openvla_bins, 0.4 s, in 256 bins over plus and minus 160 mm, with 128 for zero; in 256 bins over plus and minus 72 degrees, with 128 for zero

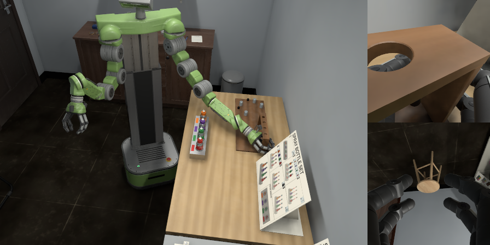R -567 39 1563, -14 97 19, 97 17 -18, 40, tips 18 -28 146, 18 28 147, -18 28 146, -18 -28 146. L 494 157 1710, 70 63 -33, -66 40 -64, 10, tips 19 14 144, 18 -12 144, -18 -11 144, -18 10 144. Base. Camera 1254, 2 -76 -65

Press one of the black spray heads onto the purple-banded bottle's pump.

128 128 128 128 128 128 82 128 128 128 128 128 128 128 128 128 128 128 128 128 128 128 128 128 128 42 128 131 130 128 124 130 128 123 130 128 133 130 128 128 128
